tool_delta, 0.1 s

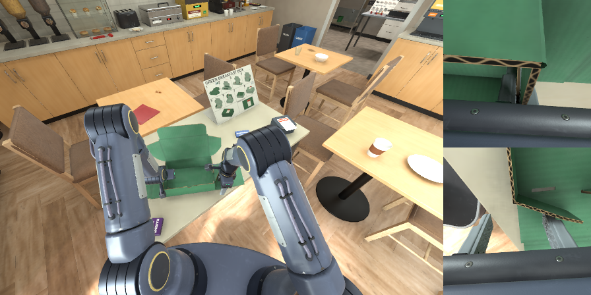R -2 740 404, -20 98 -3, -14 0 99, 64. L -287 762 478, -8 84 54, -99 0 -14, 3. Base. Camera 780, 0 75 66, 100 0 0

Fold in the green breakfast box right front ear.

R525510505500500500501 L506499510501502500501 B500500500
